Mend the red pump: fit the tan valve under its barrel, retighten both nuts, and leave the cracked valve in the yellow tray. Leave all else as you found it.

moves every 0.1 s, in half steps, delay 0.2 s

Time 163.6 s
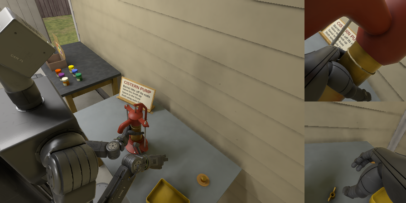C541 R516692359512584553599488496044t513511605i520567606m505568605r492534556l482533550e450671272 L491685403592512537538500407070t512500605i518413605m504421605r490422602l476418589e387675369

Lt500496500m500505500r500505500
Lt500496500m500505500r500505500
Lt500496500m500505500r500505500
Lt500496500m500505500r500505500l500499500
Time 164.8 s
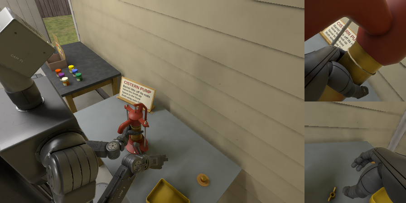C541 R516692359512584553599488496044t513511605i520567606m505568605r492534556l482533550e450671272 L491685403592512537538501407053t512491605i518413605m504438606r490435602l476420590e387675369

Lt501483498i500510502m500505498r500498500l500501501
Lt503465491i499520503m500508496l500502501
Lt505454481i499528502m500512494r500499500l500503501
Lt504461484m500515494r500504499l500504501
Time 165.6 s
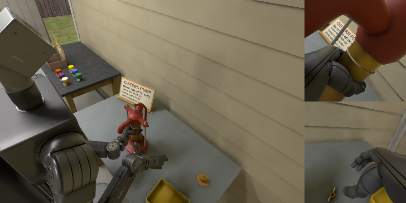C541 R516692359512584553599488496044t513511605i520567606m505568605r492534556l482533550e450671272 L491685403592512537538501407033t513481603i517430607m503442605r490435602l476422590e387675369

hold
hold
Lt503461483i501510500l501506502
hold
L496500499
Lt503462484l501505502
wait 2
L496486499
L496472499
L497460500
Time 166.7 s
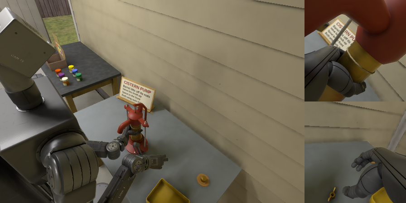C541 R516692359512584553599488496044t513511605i520567606m505568605r492534556l482533550e450671272 L491685403592512537538502407032t513482603i517432606m503442605r489436602l476421590e387675369

L497446500t505460482i500515499m502514494r501506499l502503501
L494426498e498500512
L494418498e501502518
L496432499
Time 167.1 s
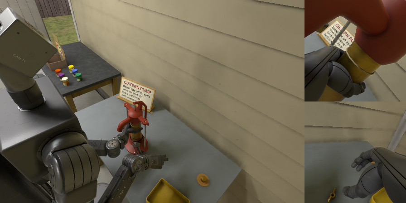C541 R516692359512584553599488496044t513511605i520567606m505568605r492534556l482533550e450671272 L491679403592512538538501407032t512482603i516433606m503442605r489436602l475420590e386675369

L497462497
L498482499
hold
hold
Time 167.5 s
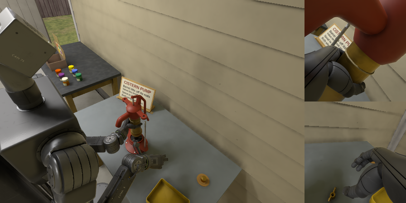C541 R516692359512584553599488496044t513511605i520567606m505568605r492534556l482533550e450671272 L491671403592511537538500407031t512482602i516433606m504442605r490436602l475420590e386675371

hold
L471494479497506503500
L446494462497510503500
L425494447497514503500
L417492443500514503500
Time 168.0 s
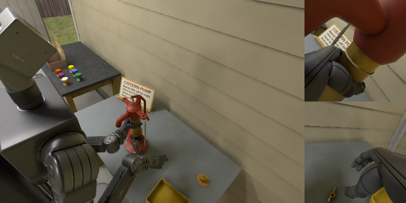C541 R516693359512584553599488496044t513511605i520567606m505568605r492534556l482533550e450671272 L489671402593511536536500407031t512482603i516433606m504442605r490436602l475420590e382675370

L417494451500514503500
R496500499 L421496461500514503500
R483500502 L424498482497514503500
R462498503 L424496505497516503500e416472550
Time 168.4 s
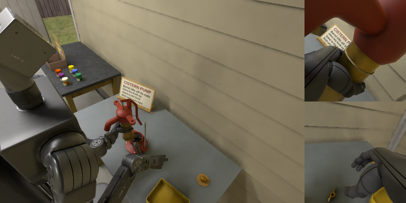C541 R516692359512584553599488496044t513511605i520567606m505568605r492534556l482533550e450671272 L478671393595511529529500404031t512482602i516433606m504442605r490436602l475420590e371673370

R429498505e458490492 L425496535497518503500
R401498508e453486482 L425494560499520504500
R387498519e461486484 L430494580500522503500
R385498533e474494497 L431494588500522503500
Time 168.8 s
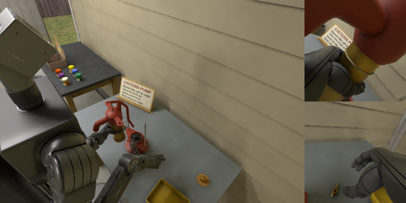C541 R511692360512584553599488496044t513511605i520567606m505568605r492534556l482533550e446670271 L466671393597511520520500402031t512482602i516433606m504442605r490436602l475420590e356669378

R394498551e482504522 L435492594499522504500
R405500567e474512548 L435492594499522504500
R415500580e463514571 L436492595499520504500
R424500588e458512584 L438494589501520506500
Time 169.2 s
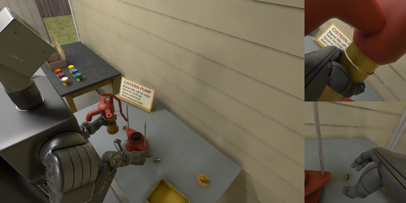C541 R491692366513584553599488496044t513511605i520567606m505568605r492534556l482533550e439669273 L453671409599510505505500400031t512482602i516433606m504442605r490436602l475421590e340653403

R445500590e470512589 L457492563
R468502587e502516587 L476492532502506504500
R499504584e544522582
R524506579502500501500e574524580
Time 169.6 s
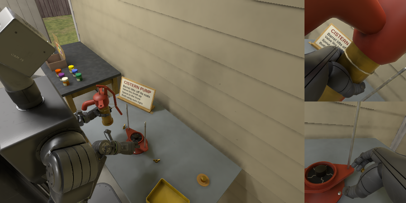C541 R480693379513584552599488496044t513511605i520567606m505568605r492534556l482533550e434671283 L444671421599511495495499400031t512482602i516433606m504442605r490436602l475421590e335640416

R541506577e582520579
R546506573e585512574
R534504550e562506553 L497494497501500506500
R518500525
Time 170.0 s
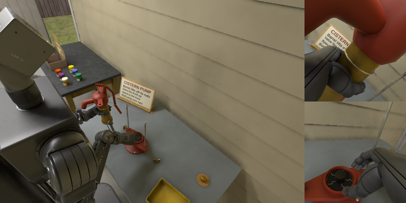C541 R482694395512584553599488496044t513511605i520567606m505568605r492534556l482533550e447675300 L444671423599510494494500400031t512482602i516433606m504442605r490436602l475421590e334638417

L497494495502500507500
hold
hold
L500494497501500506500
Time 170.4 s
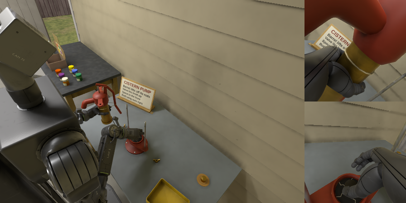C541 R486695401512584553599488496044t513511605i520567606m505568605r492534556l482533550e451675303 L444671423599511494494500400031t512482602i516433606m504442605r490436602l475421590e334638417

hold
hold
L498492496
hold
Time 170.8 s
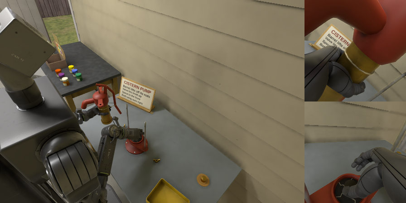C541 R486695401512584553599488496044t513511605i520567606m505568605r492534556l482533550e451675304 L444671423599512494494500400031t512482602i516433606m504442605r490436602l475421590e334638417

hold
R499498492 L498492493
hold
hold
hold
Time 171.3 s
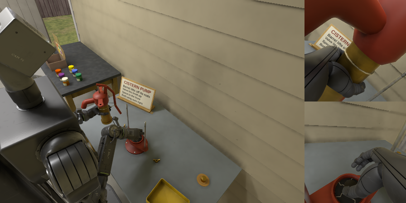C541 R486695400512584553599488496044t513511605i520567606m505568605r492534556l482533550e451676303 L444671423599512494494500400031t512482602i516433606m504442605r490436602l475421590e334638417

hold
R501510496
R501522496
R501530496
R499532494
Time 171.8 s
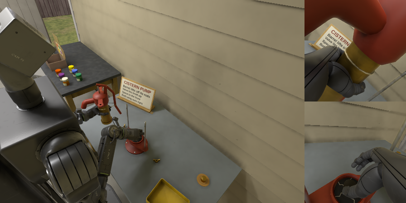C541 R486695400512584553599488496044t513511605i520567606m505568605r492534556l482533550e451676303 L444671422599512494494500400031t512482602i516433606m504442605r490436602l475421590e334638417

R499534494
R499532494
R501522496
hold
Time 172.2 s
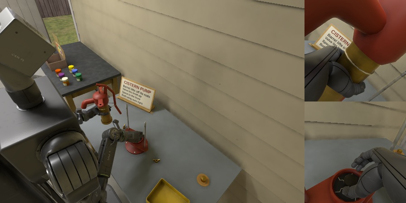C541 R486701400512584553599488496044t513511605i520567606m505568605r492534556l482533550e451676302 L444671422599512494494500400031t512482602i516433606m504442605r490436602l475421590e334638417

hold
hold
hold
Rt500504500i500495500m500495500
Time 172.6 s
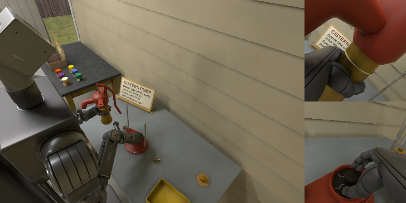C541 R486703400512584553599488496044t513511605i520567606m505568605r492534556l482533550e451676302 L444671422599512494494500400031t512482602i516433606m504442605r490436602l475421590e334638417

hold
Rt500505500i500495500m500495500
Rt500505500i500494500m500495500
Rt500505500i500494500m500495500
Rt500505500i500494500m500495500
Rt500505500i500493500m500495500
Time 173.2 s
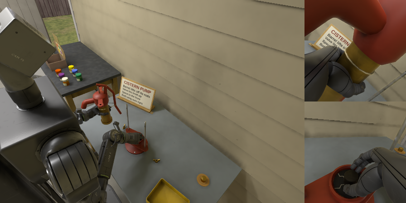C541 R486703400512584553599488496033t513516605i520562606m505562605r492534556l482533550e451676302 L444671422599512494494500400031t512482602i516433606m504442605r490436602l475421590e334638417

Rt500501499i500498499m500495500
Rm500495500
Rm500495500
Rt500508499i499495499m500499499r500500499
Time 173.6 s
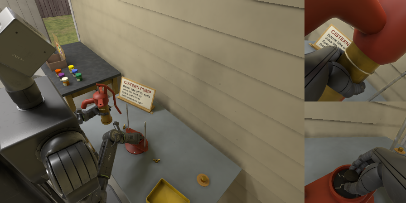C541 R486703400512584553599488496025t513518605i520557606m505556605r492534556l482533550e451676302 L444671422599512494494500400031t512482602i516433606m504442605r490436602l475421590e334638417

Rt501514497i499492499m500498498r500500497l500500498
Rt501515497m500498498l501500498
Rm500496498
Rr500500498l501500498
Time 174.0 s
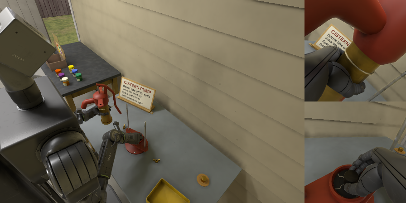C541 R486703400512584553599488496023t512519604i520556606m505555605r492534554l482533549e451676302 L444671422599512494494500400031t512482602i516433606m504442605r490436602l475421590e334638417

Ri499492498r500500498
Rr500500498l500500498
Rm500495498r500500498l500500498
Rt502513497r500500498
Rr500500498l500500498
Rt502514497i499491498r500500498
R498486496m500494498r500501498l500501498
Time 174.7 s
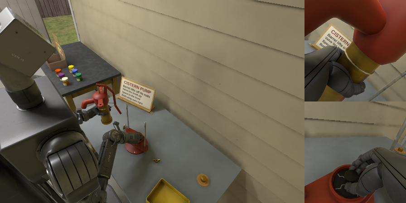C541 R486703400512584553599488496023t512520604i520556606m505555605r492534550l482533545e451676302 L444671422599512494494500400031t512482602i516433606m504442605r490436602l475421590e334638417

R498470496t502515497
R498452493i498491497e502500504
R494440488e496498502
R479446465t503517496i498491497r499501499l500501499e467496481
R461460440e445494453
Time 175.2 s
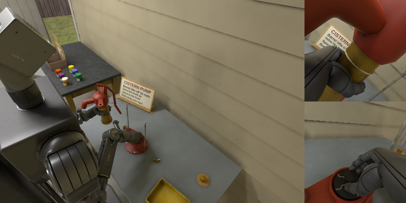C541 R486699400512584553599488496023t512520605i520555606m506555605r492534548l482534543e451676302 L444671422599512494494500400031t512482602i516433606m504442605r490436602l475421590e334638417

R454478414m499494498
R459488398r500501499
R488496390
R521498388
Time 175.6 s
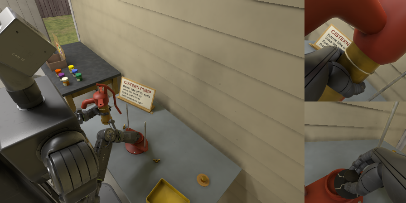C541 R480692390512584553599488496022t513520605i520555606m505555605r491535547l482535543e443674291 L444671422599512494494500400031t512482602i516433606m504442605r490436602l475421590e334638417

R555500388e520474393
R576500387e523468395
R586504384500506500500e528464399
R587508383500512500500e531460404
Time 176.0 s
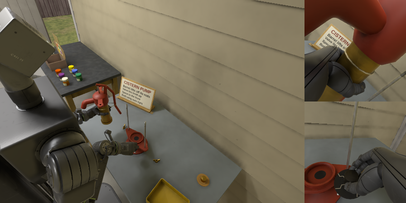C541 R482692374512584553599489496022t513520605i520555606m505555605r492536547l482535542e444672277 L444671422599512494494500400031t512482602i516433606m504442605r490436602l475421590e334638417

R587512383500518497500e533456411
R587516383500520497500
R587518383498522499500
R587520383500522500500
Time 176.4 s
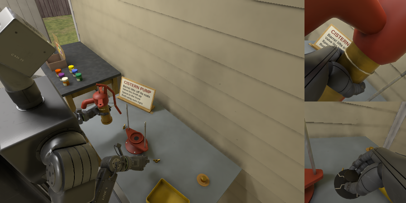C541 R499694353515584552599489490022t513520605i520555606m505555605r492536547l482535542e451663257 L444671422599512494494500400031t512482602i516433606m504442605r490436602l475421590e334638417

R587520383500522500500e523448436
R587520383500522500500e524450442
R586522384498522499500e522454451
R581528393498522499500e515464466
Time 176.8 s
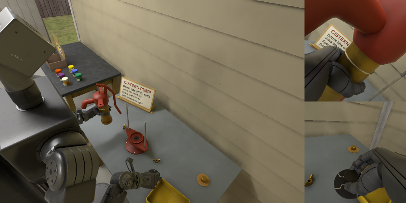C541 R512697336520584551597489480022t513520605i520555606m505555605r492536547l482535542e453656248 L444671422599512494494500400031t512482602i516433606m504442605r490436602l475421590e334638417

R561546418498518499500e504482485
R540562445e495502503
R517552470e492510509
R507530485 L497494497
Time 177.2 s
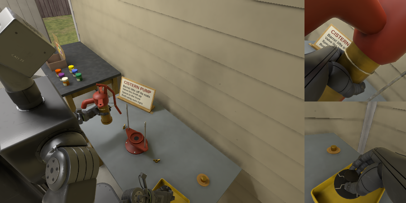C541 R525702319526584548594488469022t513520605i520555606m505555605r492536547l482535542e457650241 L444671422599512494494500400031t512482602i516433606m504442605r490436602l475421590e334638417

hold
hold
hold
hold
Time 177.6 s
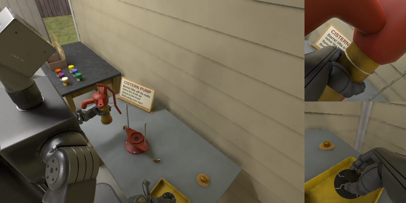C541 R528708316527584547594488467022t513520605i520555606m505555605r492536547l482535542e456651242 L444671422599512494494500400031t512482602i516433606m504442605r490436602l475421590e334638417

hold
hold
R498500499
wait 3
R501522498t501517496
R504542501
R503548503
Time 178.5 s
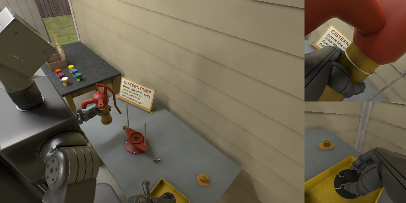C541 R528709316527584546594488467022t513520605i520555606m505555605r492536547l482535542e456651242 L444671422599512494494500400031t512482602i516433606m504442605r490436602l475421590e334638417

R502540501
R501530498
R500522497
R498514496
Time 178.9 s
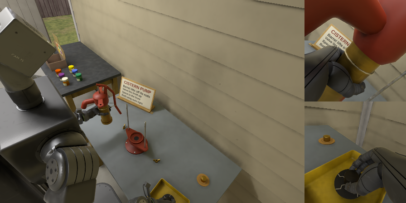C541 R529717317527584547594488467022t512520605i520555606m505555605r492536547l482535542e454655247 L444671422599512494494500400031t512482602i516433606m504442605r490436602l475421590e334638417

hold
hold
hold
Rt501508498i499495499m500497499
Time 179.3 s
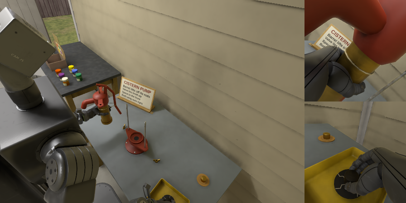C541 R529718317527584547594488467022t512520605i520556606m505555605r492536547l482535542e454656247 L444671422599512494494500400031t512482602i516433606m504442605r490436602l475421590e334638417

Rt499500500i500499500m500499500
Rt500499500i500501500m500501500
Rt500498500i500502500m500502500
Rt500498500i500502500m500503500
Rt500497500i500503500m500503500
Rt500493500i500508500m500508500r500499503l500499502
Ri500509500m500509500l500499504
Rr500498506l500499503
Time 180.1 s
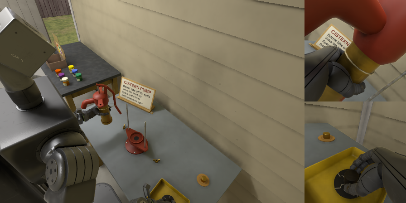C541 R529719317527584546594488467032t512515605i520561606m505560605r492536547l482535543e454656247 L444671422599512494494500400031t512482602i516433606m504442605r490436602l475421590e334638417

Ri500503499r500500504l501499505
Rr500500502
Rr500500502
R500498497
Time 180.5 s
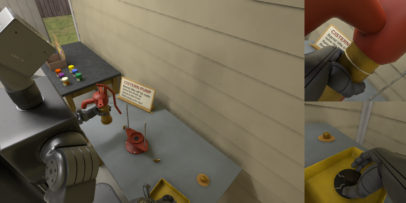C541 R529719317527584547594488467043t512511605i520567605m505567605r492534553l482533548e454656247 L444671422599512494494500400031t512482602i516433606m504442605r490436602l475421590e334638417

Rr500500502l500500501
R500490497r500500502l500500501
R500480497e509490489
R500462497e512482482
R500444497e516476474
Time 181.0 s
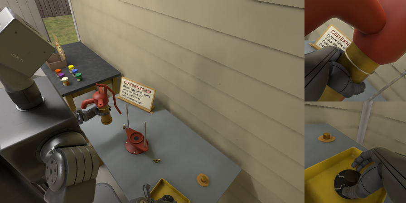C541 R529717317527584547594488467044t512511605i520567605m505567605r492534555l482533550e454656247 L444671422599512494494500400031t512482602i516433606m504442605r490436602l475421590e334638417

R506432502e521474474
R517424508e533478478
R540436524e555492496
R571462542500496500500
